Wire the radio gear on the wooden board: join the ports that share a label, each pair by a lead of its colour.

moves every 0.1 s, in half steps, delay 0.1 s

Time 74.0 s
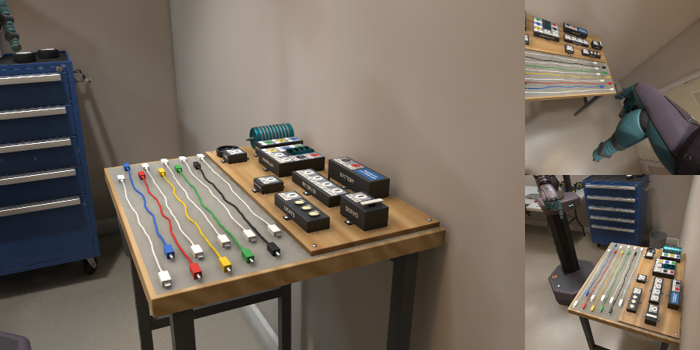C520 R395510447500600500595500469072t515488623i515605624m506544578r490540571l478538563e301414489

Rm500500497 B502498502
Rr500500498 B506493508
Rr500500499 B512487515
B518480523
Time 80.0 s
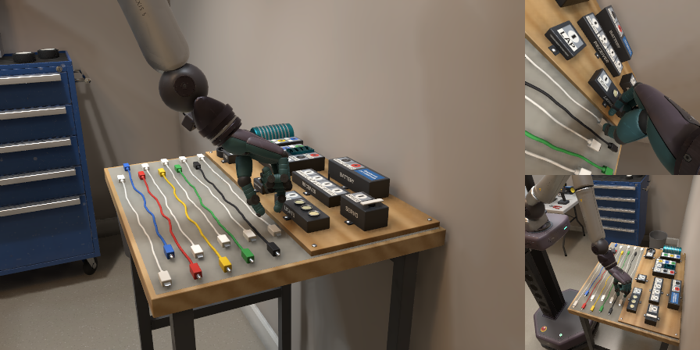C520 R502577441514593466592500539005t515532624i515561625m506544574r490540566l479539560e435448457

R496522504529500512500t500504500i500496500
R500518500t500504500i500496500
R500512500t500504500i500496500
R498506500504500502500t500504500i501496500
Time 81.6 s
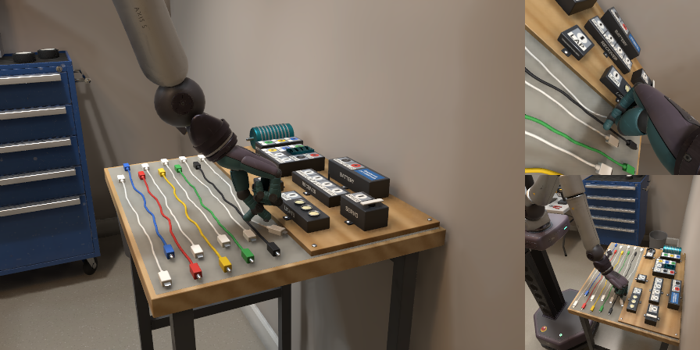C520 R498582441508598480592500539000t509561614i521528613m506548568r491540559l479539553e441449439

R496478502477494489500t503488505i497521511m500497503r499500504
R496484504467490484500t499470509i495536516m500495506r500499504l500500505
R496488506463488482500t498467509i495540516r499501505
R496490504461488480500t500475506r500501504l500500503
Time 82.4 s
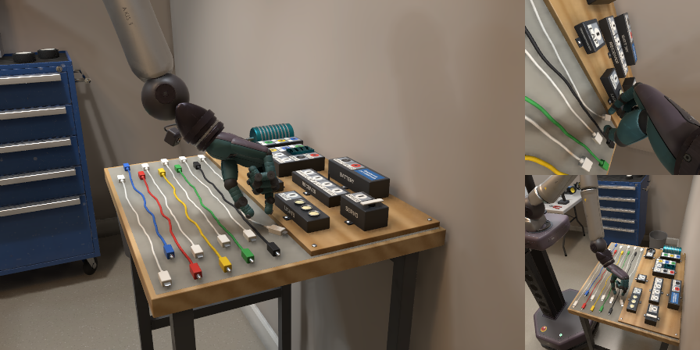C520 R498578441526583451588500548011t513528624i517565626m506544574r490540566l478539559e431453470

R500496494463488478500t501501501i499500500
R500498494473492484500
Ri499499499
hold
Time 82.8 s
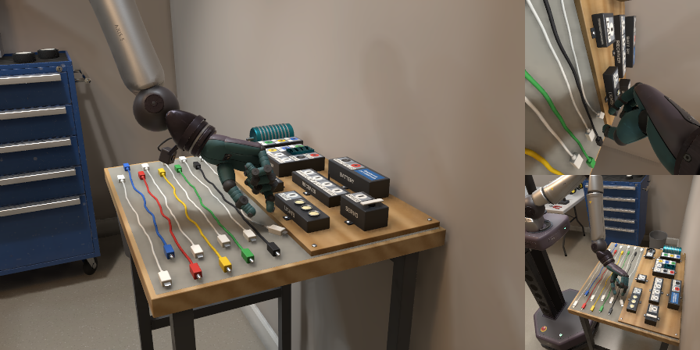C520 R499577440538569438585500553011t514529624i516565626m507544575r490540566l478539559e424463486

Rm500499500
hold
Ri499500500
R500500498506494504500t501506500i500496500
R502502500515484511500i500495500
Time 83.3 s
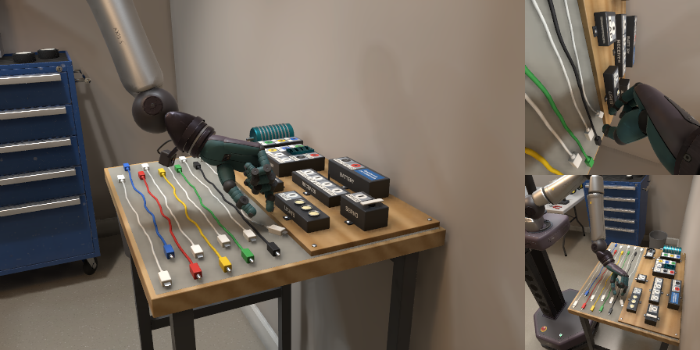C520 R499577440539568438585500553010t514529625i515564625m507543575r490540566l478539559e423465487

R504504500523476517500t500506500i500495500
R504506500527470520500t500505500i501495500
R502508498527468522500t500505500i501495500
R502508498528466524500t500505500i501494500
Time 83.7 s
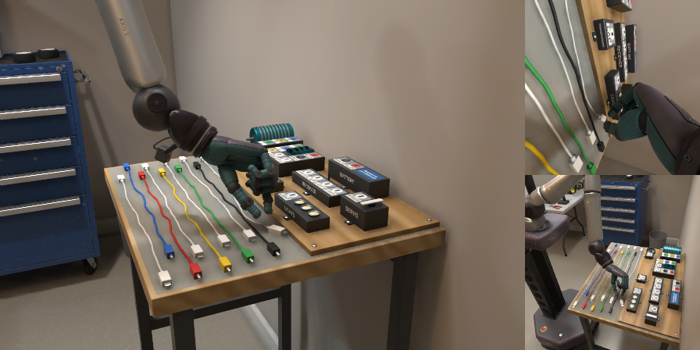C520 R499578440539576448579501561000t515536625i516559626m507543575r490540566l478539559e431457475

R502508496528466524500t500505500i501494500
R502510494528466526500t500506498i500494498
R502510492521472523500t502522491i504479490m500500497r500500498l501500498
Rt503529486i505473485r500500497
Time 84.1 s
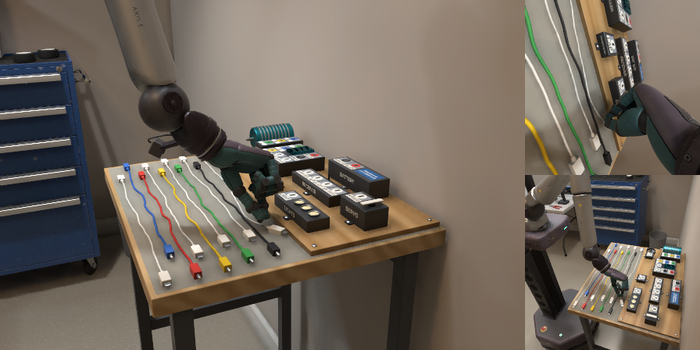C520 R500580441536587468566501575000t515541625i517553626m507543575r490540566l478539559e440451451

R500508496506492508500t502520492i503482492m500500497r500500497l501501497
R498514500t502510496i502492497m500500497r500500497
R496518498t501502499i499498500m500500497r500500497l500500498
R492514496i499498499m500500497r500500497l500500498
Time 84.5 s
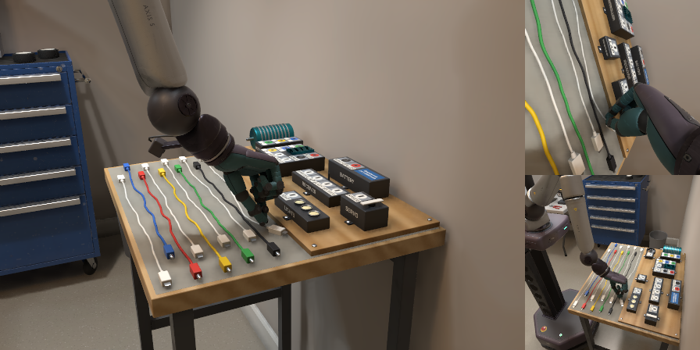C520 R500582441532591475560500580000t514543624i519552625m507543571r490540562l479540556e442450441

R488506495t501511495i501488495m500500497r500501498l500500498
R481504491t504531484i506471483m500501498l500501499
R479504491t508544470i511456467m500501498r499501499l500501499
R477502491t509544469i511455465m500501498r499501498l500501498
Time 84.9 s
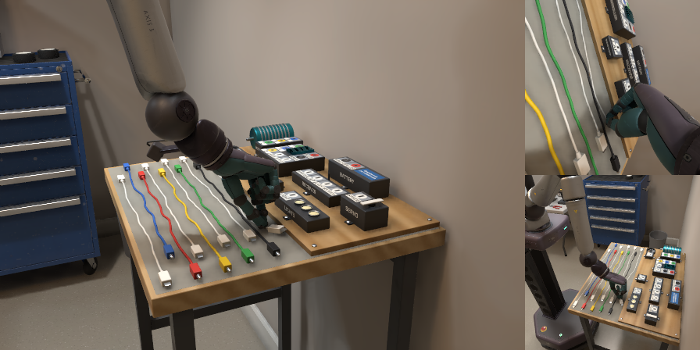C520 R499583440533591476560500580000t513545623i516553625m507544567r490541559l479540554e443452441

R482496493m500500497
R490482495t513533476i508469473m500500498r500501498l500501498
R496470498496496492500t512524483i505483485m500498500r500500499l500500499
R496470500487492483500t509505498i500501501m500497503r500499502l500500501
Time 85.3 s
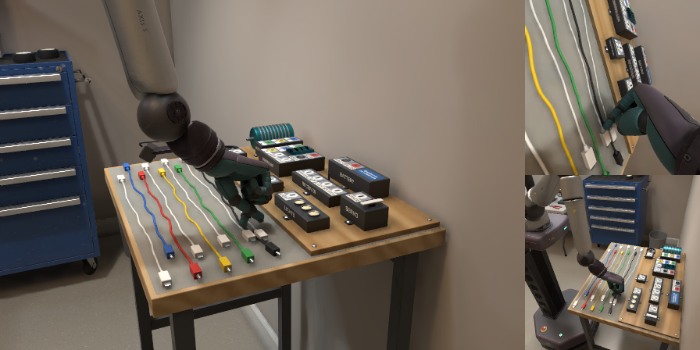C520 R496583439532591476560500580000t509560615i521529613m506547564r490542557l478541552e442451441

R494476500480488471500t506479507i496526511m500497507r500499504l501498505
R498482500476486463500t505469508i495535512m500498506r500499508l501498507
R500488496473484460500t504472508i496532510
R504492492473484460500t505478506m500499504l500499503
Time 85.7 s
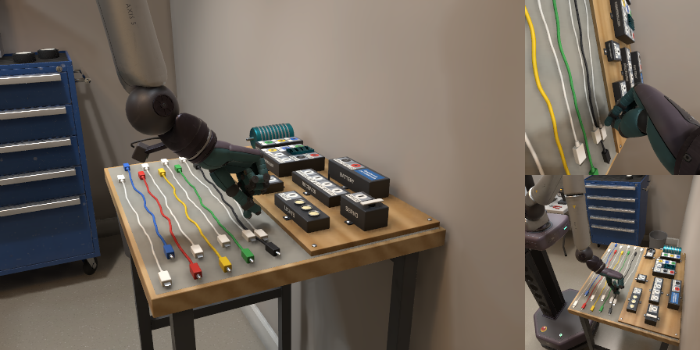C520 R496579439545584470556500583000t509550618i519541619m506545570r490541562l479540556e440450448

R505494490478486465500m500500502r500500502
R504496492487492477500t501498500m500500502
Rm500500501
Ri499500500
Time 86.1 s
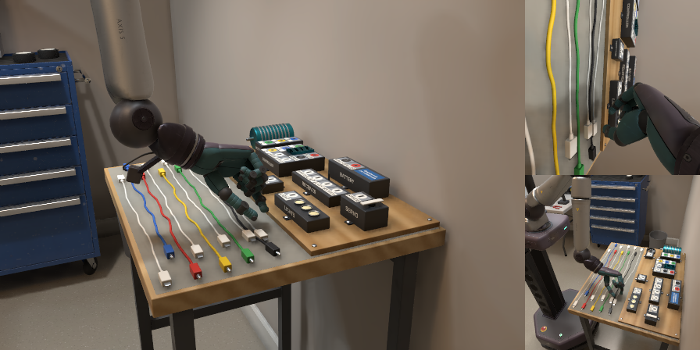C520 R498577438562570465549500587012t514529624i516566626m506545573r490540566l478539559e441456457

Rm500499501
hold
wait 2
R493488512502500502500t501501500
R488476531502502504500
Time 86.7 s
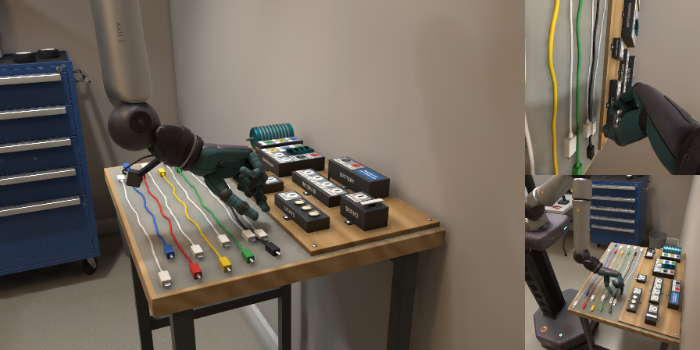C520 R498577438564568464549500587011t514529624i515566626m506544575r490540566l478539559e441457458

R476468562507508510500
R467468588509514515500
R461474613513520521500
R457478623516524525500
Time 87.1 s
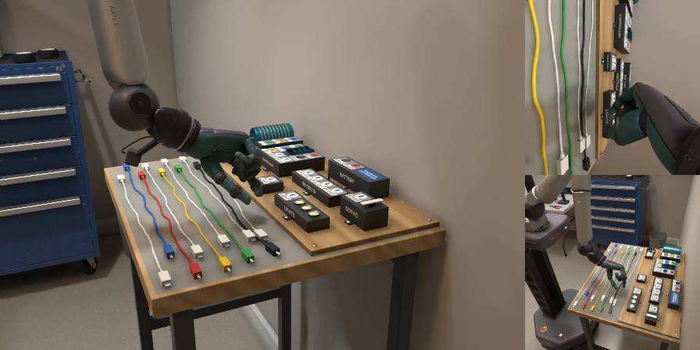C520 R494572448558573464553500585010t515530624i515566626m506544575r490540566l478539559e435450461

R454484629520526527500
R454486629522528529500
R456488627524528529500
R458490625526530528500
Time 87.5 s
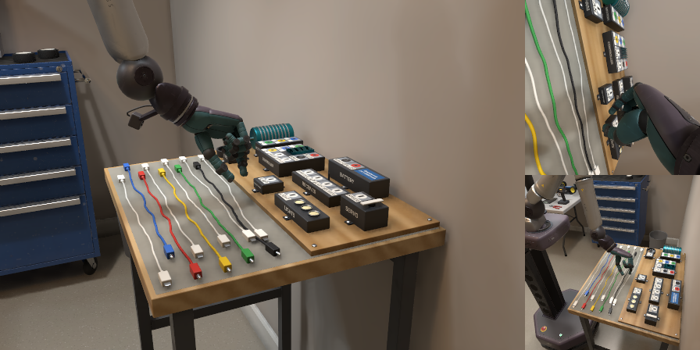C520 R487571469541584465565500576010t515530624i515566626m506543575r490540566l478539559e423443468

R457492621528530526500
R457494619530530526500
R457496619530530524500
R457496619532530524500
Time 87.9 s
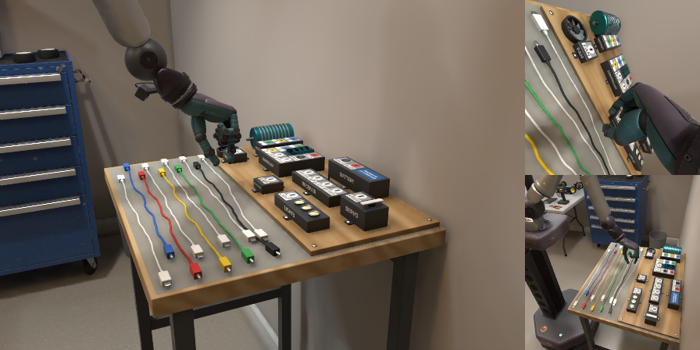C520 R479570489522594473577500564010t515530624i515566626m506543575r490540566l478539559e414440474

R455498621531528522500
R455500623531528520500
R454504625529526518500
R453506623527524516500
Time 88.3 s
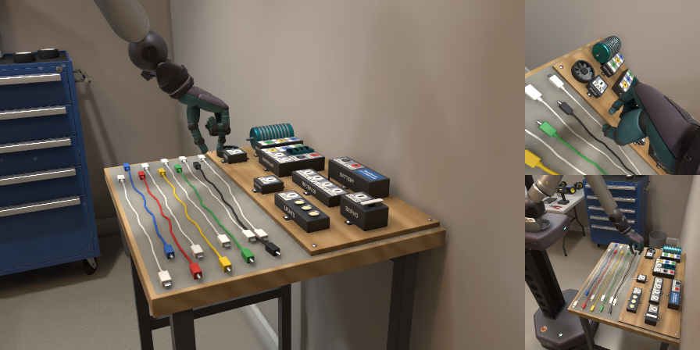C520 R472570510507599488586500551010t515530624i515566626m506544575r490540566l478539559e407442481

R459508611523520513500
R464512592519516509500
R472516570
R481518549
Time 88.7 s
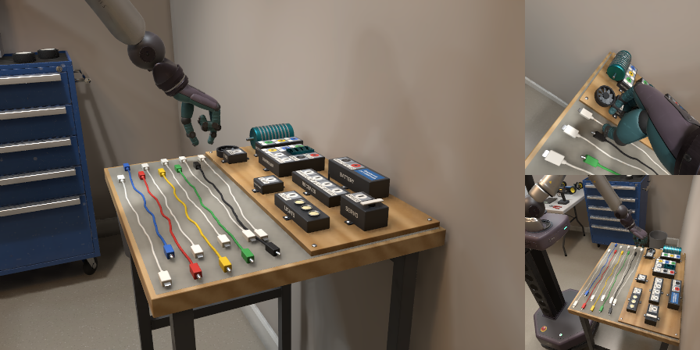C520 R465572528499600500591501541010t515530624i515566626m506544575r490540566l478539559e397447491

R488514527504502500500
hold
R498502502
hold
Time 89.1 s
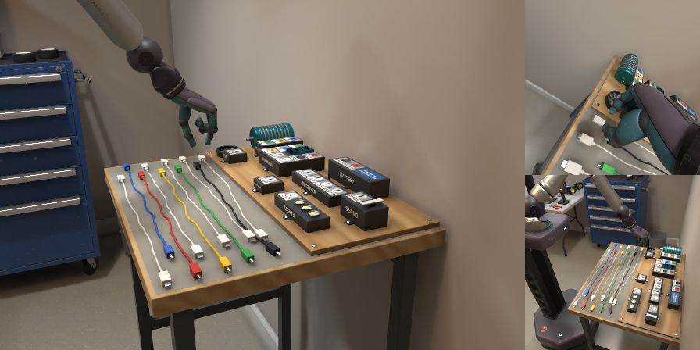C520 R463574533499600502592500540010t515530624i515566626m506544575r490540566l478539559e393451495

hold
hold
R498510494506500500500t500502500i500496499
R496518494514500501500t501511497i502487496m500500498r500500498l501501499
R496524492518500501500t500504499i500495499m500500499r500500499l501500500
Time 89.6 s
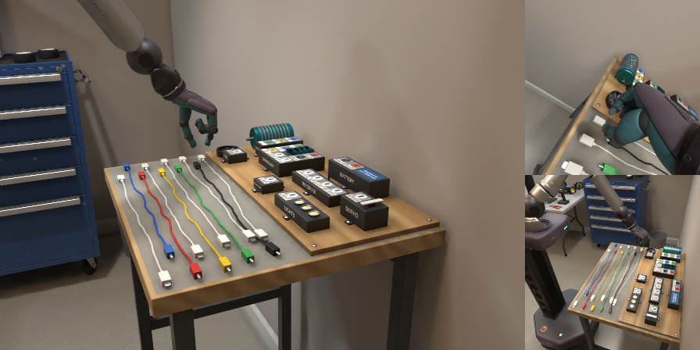C520 R463575533499600503592500540007t515531624i516563625m506543574r490540566l478539559e394451495

R498520496522500501500t501512496i502489496m500500498r500500498l500501498e620496433
R496520500518500499500t500499501i500503501m500500501r500500501l500500501e593506450
R498520500t501507498i501494498m500500498r500500498l500500499
R498518500t499492503i498510503m500500501r500500501l500500501
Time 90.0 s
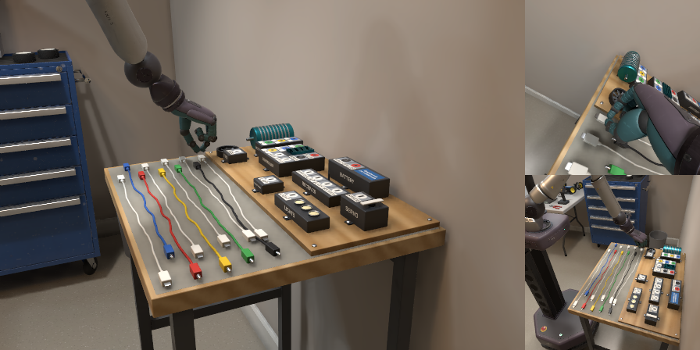C520 R463579533499599513592495539000t516539622i517556623m506543573r490540565l479539559e412450486

R498514498l500500501
R496506496m500500502
R490502495r500500501
R488502493
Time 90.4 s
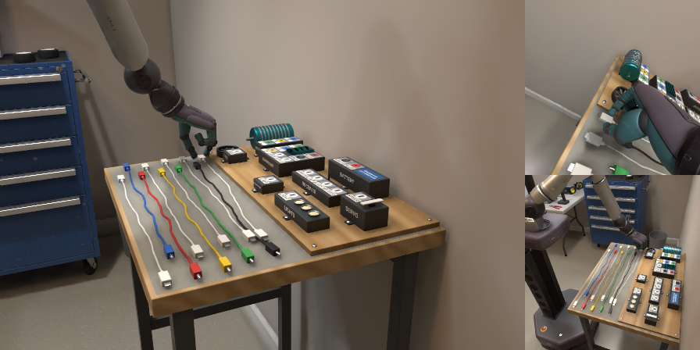C520 R462582534499599515592495539006t515532624i515563626m506544574r490540566l478539559e416452484

R486500493t500499500
R488500493
R488498493i500499500
R492492495i500498500
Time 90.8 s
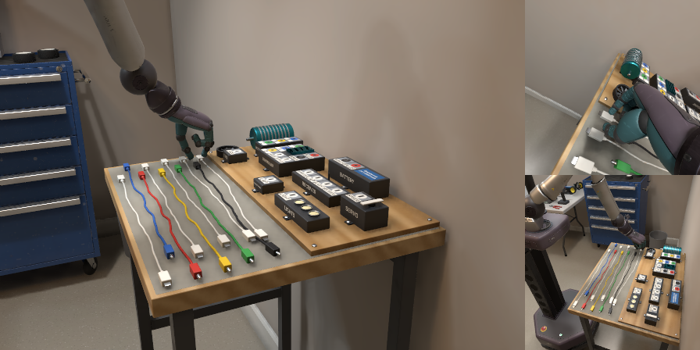C520 R461582533499599515592495539008t515532624i515565626m506544574r490540566l478539559e416452484

R496486494502500502500t500498500i500499500
R503482490512498507500
R507480484525498515500i500501500
R513482477535498520500
